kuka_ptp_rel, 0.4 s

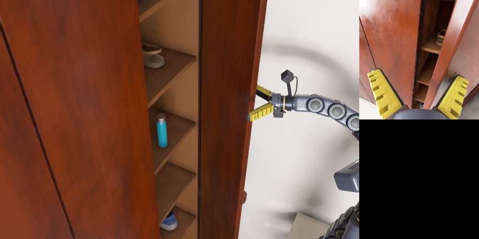R joints 3 -7 5 19 23 16 153, 328 26 736, 94 31 -11, 31 -95 0, 88. Camera 36 878 1442, 39 -65 -66, -87 -50 -2

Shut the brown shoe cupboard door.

PTP_REL {A1 -9.70, A2 3.47, A3 -1.93, A4 -0.90, A5 1.40, A6 -3.22, A7 1.15}
GRIP(87.5)
